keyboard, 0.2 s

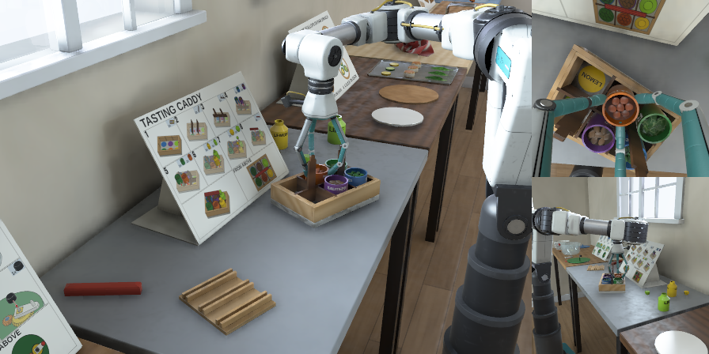R 126 618 1302, 0 100 0, 74 0 67, 49, tips 0 -30 198, 27 16 199, -27 15 199. Base. Camera 693, 0 44 90, 100 0 0

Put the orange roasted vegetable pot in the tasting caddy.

> d1 f3 x14 thumb 0 -20 6 index 26 14 11 middle -24 15 10
